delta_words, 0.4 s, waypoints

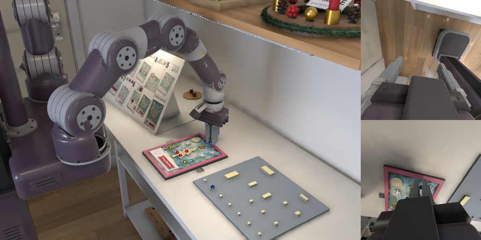R 93 672 1076, -1 100 0, 82 1 -57, 11. L -519 594 1325, 0 100 -1, 49 -1 -87, 94. Base. Camera 1495, -1 48 88, 100 3 0

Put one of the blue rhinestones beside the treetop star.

R down 16 near 2 tipaway 0 close 11 L right 0 tipaway 0 B500500501
